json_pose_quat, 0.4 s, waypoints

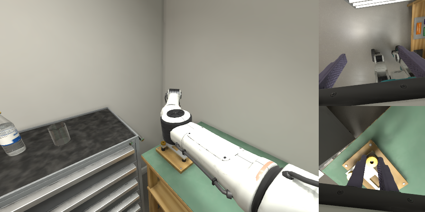R 567 -510 73, 0 0 -100, -77 -64 0, 27. L 409 163 319, 0 0 -100, 0 -100 0, 128. Base. Head -40 25. Camera 141 -59 561, 70 -58 -42, -64 -77 0
{"right": {"position": [0.567, -0.510, 0.073], "rotation": [0.000, -0.906, 0.423, 0.002], "gripper": 0.027}, "left": {"position": [0.409, 0.163, 0.319], "rotation": [0.000, 1.000, 0.001, 0.000], "gripper": 0.128}, "base": [0.000, 0.000, 0.000], "head": [-0.696, 0.437]}

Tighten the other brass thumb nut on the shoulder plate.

{"right": {"rotation": [0.001, -0.637, 0.771, 0.001], "gripper": 0.000}}
